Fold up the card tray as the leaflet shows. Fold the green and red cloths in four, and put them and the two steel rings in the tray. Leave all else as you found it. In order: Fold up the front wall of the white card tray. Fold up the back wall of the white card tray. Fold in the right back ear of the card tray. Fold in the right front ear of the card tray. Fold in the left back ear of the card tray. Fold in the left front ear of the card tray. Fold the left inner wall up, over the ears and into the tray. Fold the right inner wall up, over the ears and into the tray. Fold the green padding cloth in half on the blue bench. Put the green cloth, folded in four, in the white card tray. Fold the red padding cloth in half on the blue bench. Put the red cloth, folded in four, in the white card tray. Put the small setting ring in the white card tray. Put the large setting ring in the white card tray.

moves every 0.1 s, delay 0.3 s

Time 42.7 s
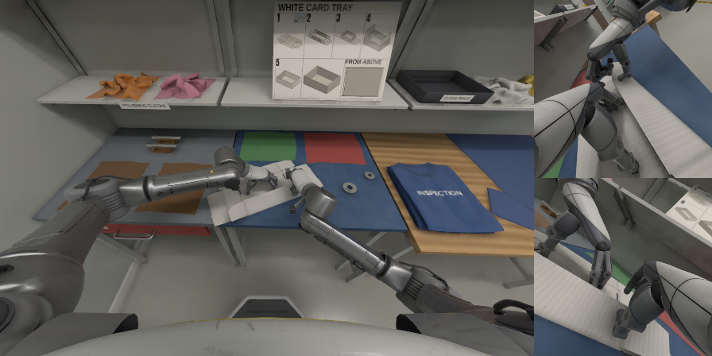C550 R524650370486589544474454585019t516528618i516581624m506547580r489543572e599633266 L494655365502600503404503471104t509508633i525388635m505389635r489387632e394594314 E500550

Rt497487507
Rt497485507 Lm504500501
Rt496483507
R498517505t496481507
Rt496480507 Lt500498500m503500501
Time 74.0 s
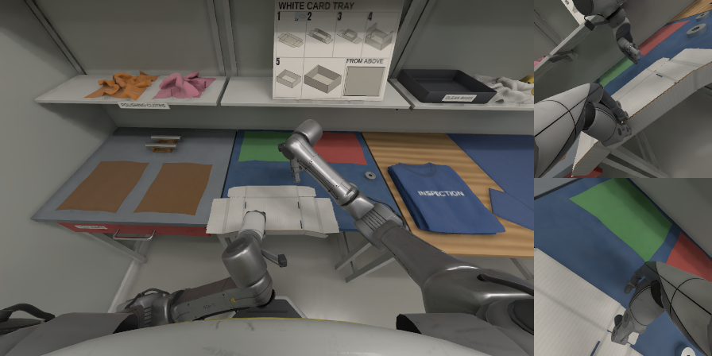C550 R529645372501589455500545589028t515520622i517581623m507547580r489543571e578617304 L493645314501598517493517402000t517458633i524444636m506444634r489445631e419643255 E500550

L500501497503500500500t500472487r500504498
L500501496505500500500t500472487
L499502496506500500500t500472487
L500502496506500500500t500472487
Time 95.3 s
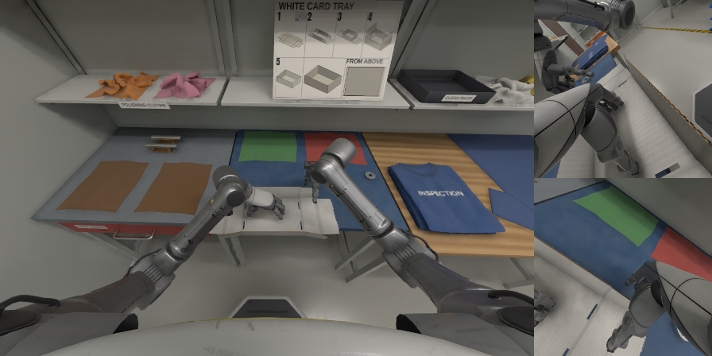C550 R542644356490594466496533594072t509491633i516611635m507547580r489543571e596626284 L498655334503600502400503500104t509510632i525388635m506387635r489387631e419636276 E500550

hold
hold
Lm497499501
hold
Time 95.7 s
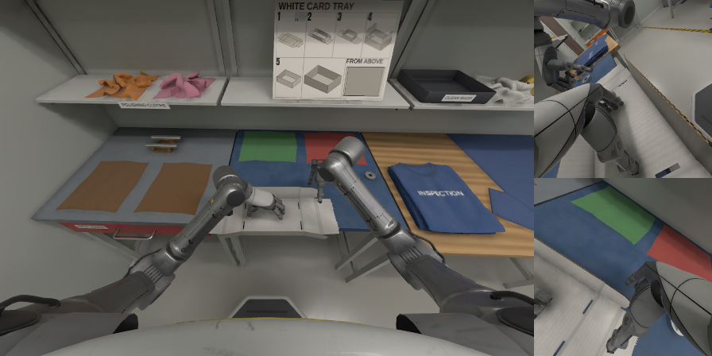C550 R546642355487593465496534594073t509490633i516612634m507547580r489543571e598625283 L498655334503600502400503500104t509510632i525388635m507387635r489387631e419636276 E500550

hold
hold
hold
hold
hold
Lm497499502
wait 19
Lm497500502
hold
hold
R501501490e513495496
R501502481e521493490
R502503476e517498486
R501503477e510503485 Lm497499502
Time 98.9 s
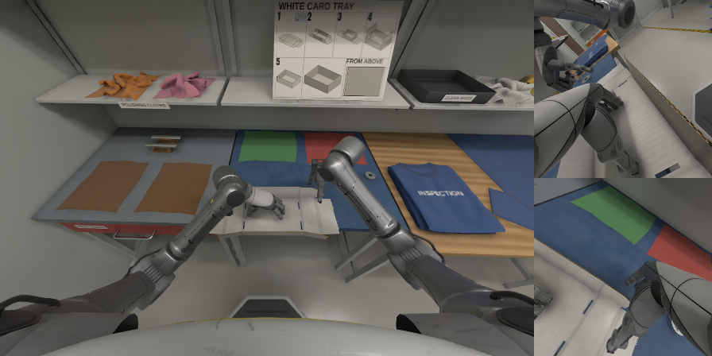C550 R546642355488593465496535594073t509490633i516612634m507547580r489543571e598625283 L498655334503600502400503500104t509510632i525388635m507387635r489387631e419637276 E500550

R500501480e511499490
R499498483e515492495
R497497485e511494497
R495497485
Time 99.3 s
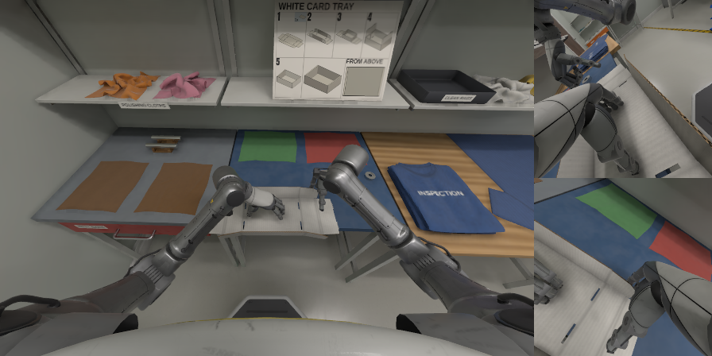C550 R547643346488593466496534594073t509490633i516613634m507547580r489543571e605625277 L498655334503600502400503500104t509510632i525388635m506388635r489387631e419637276 E500550

R493497486
R490497488i500498501e503497502 Lm497499501
R488497489e507492506
R488498491e502495506
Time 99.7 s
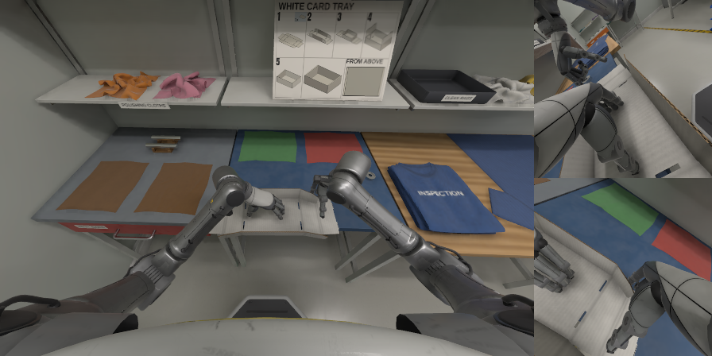C550 R545643339488593466496534594074t509490633i516613634m507547580r489543571e609623275 L498655334503600502400503500104t509509632i525388635m507388636r489387631e419637275 E500550

R487498493 Lm497498501
R485498494i501499500
R484499497
R484500499e495497512
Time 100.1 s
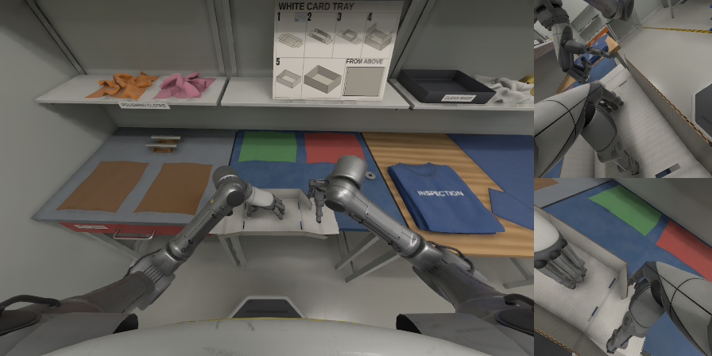C550 R541642335488593465497534594073t509490633i516612634m507547580r489543571e610622276 L498655334503600502400503500104t509509632i525388635m507388635r489387631e419637276 E500550

R485500501e500491516
R485501503e497493515
R485501505i502500500e491498512
R487501506e489501509
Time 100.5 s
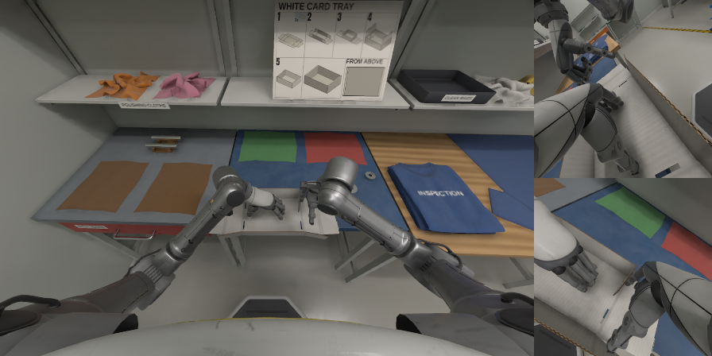C550 R534641333488593465497534594073t509490633i516611634m507547580r489543571e607622279 L498655334503600502400503500104t509509632i525388635m506387635r489387631e419637276 E500550

R492501504
R497500502
Ri500498501
Ri500497501
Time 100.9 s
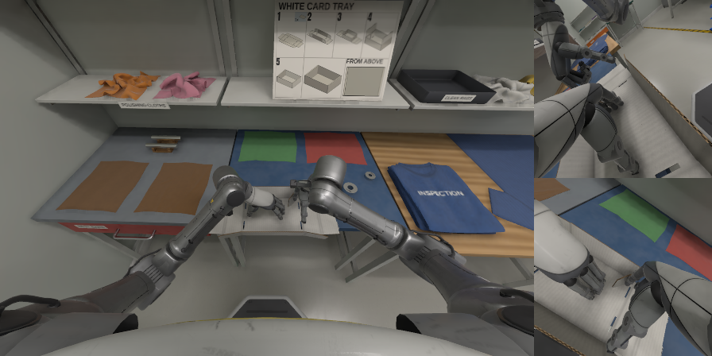C550 R528642335488593465496535594073t509490633i517611634m507547580r489543571e604621285 L498655334503600502400503500104t509509632i525388635m506387635r489387631e419637276 E500550

Ri500495501 Lm497498501
Ri500496501
Ri500497501
Ri500497501
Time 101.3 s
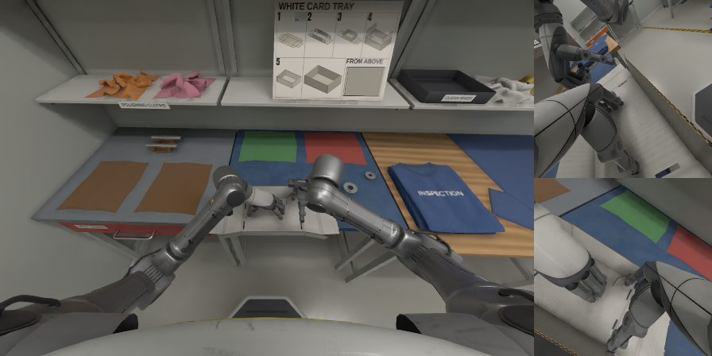C550 R527642336488593465496535594072t509490633i517609635m507547580r489543571e603621285 L498655334503600502400503500104t509509633i525388635m506387635r489387631e419637276 E500550

Ri500497501
hold
hold
hold
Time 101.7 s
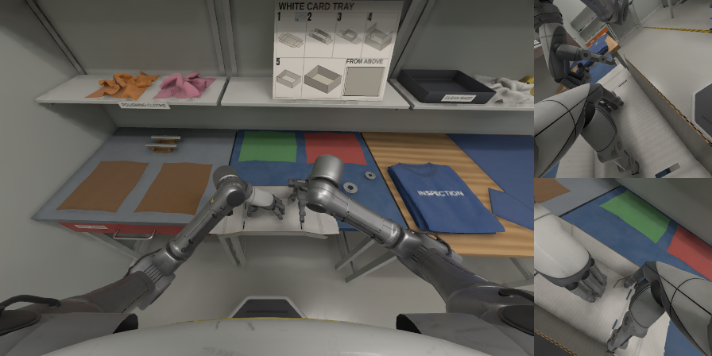C550 R527642336488593465496535594069t509490633i517604636m507547580r489543571e603621285 L498655334503600502400503500104t509509633i525388635m506387635r489387631e419636276 E500550

hold
Ri500501499
Ri500502499
Ri500503499
hold
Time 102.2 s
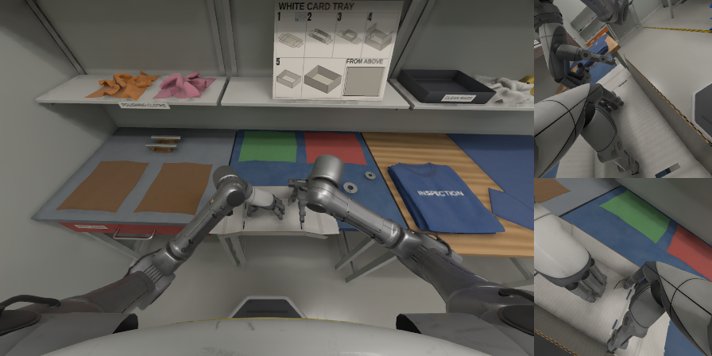C550 R527642336488593465496535594068t509490633i517602637m507547580r489543571e603621285 L498655334503600502400503500104t509509633i525388635m506387635r489387631e419637276 E500550

hold
Ri499500500
hold
Ri500499500
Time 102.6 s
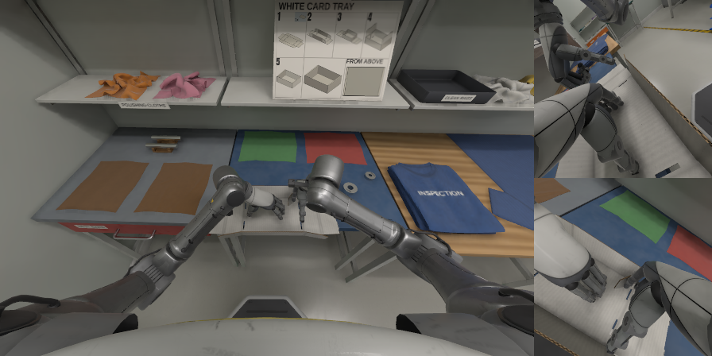C550 R527642336488593465496534594069t509490633i517604636m507547580r489543571e603621285 L498655334503600502400503500104t509509633i525388635m506387635r489387631e419636276 E500550

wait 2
Ri501499501
hold
Ri501498501
hold
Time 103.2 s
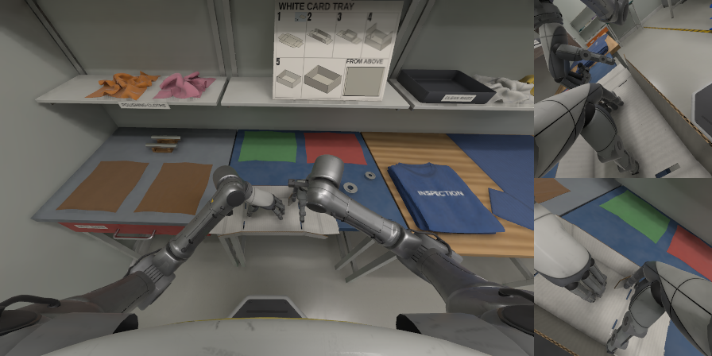C550 R527642336488593465496535594069t509490633i516602636m507547580r489543571e603621285 L498655334503600502400503500104t509509633i525388635m506387635r489387631e419637276 E500550

Ri501500500
Ri500502499
hold
Ri500503499
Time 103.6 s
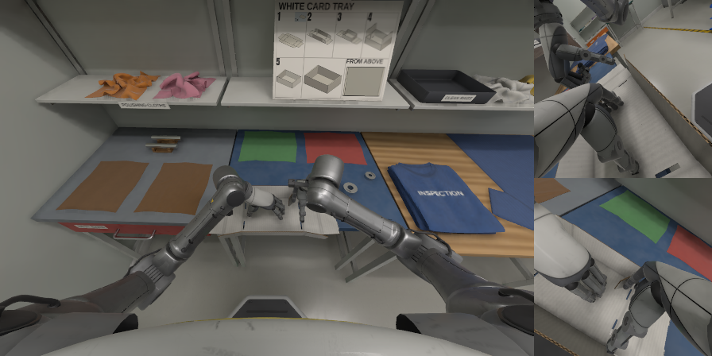C550 R527642336488593465496535594068t509490633i517601637m507547580r489543571e603621285 L498655334503600502400503500104t509509633i525388635m506387635r489387631e419637276 E500550

hold
Ri500502500
Ri500501500
hold
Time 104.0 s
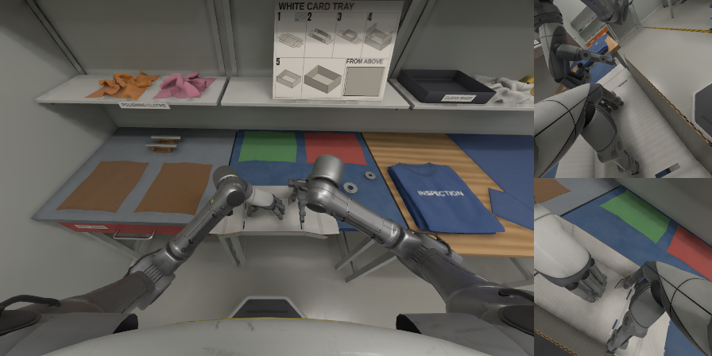C550 R527642336488593465496535594069t509490633i517603636m507547580r489543571e603621285 L498655334503600502400503500104t509509633i525388635m506387635r489387631e419636276 E500550

hold
Ri499500500
hold
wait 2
Ri501500500
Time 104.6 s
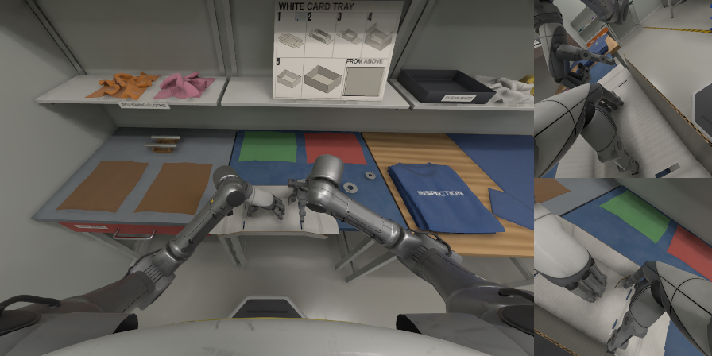C550 R527642336488593465496535594069t509490633i516603636m507547580r489543571e603621285 L498655334503600502400503500104t509509633i525388635m506387635r489387631e419636276 E500550

R501501500
Re500497498 Le503497498
Re500493496 L500511500e503493496
Re500490495 Le502489495
Re501488493 Le502487495
Re501487492 Le502485494
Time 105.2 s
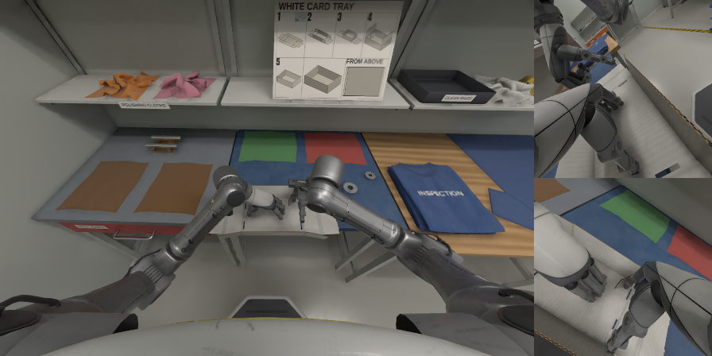C550 R527642336488593465496535594069t509490633i517602636m507547580r489543571e604621285 L498655334503600501400503500104t509509633i525388635m506387635r489387631e419637275 E500550

R500501500e500486491 Le503484494
Re500485492 Le503483494
R500500500e500486492 L500510499e503484495
Re500488493 Le503486496
